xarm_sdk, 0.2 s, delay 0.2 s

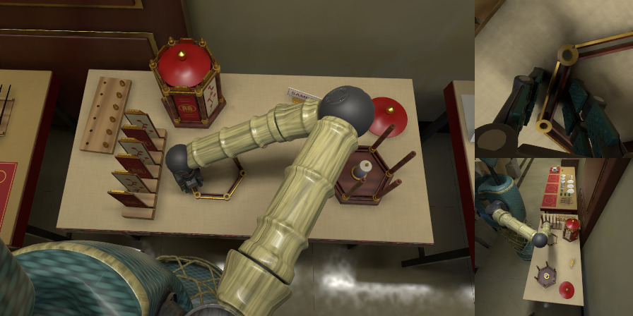R 478 -16 22, 1 0 -100, 61 -79 0, 38. Base. Camera 156 -255 1252, 33 8 -94, 19 -98 -1
arm.set_servo_cartesian([477.5, -16.0, 22.3, 179.9, -0.4, 37.6])
arm.set_gripper_position(287)
base.move(0.0, 0.0, 0.0)

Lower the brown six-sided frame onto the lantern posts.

arm.set_servo_cartesian([477.5, -15.4, 18.9, 179.9, -0.5, 37.6])
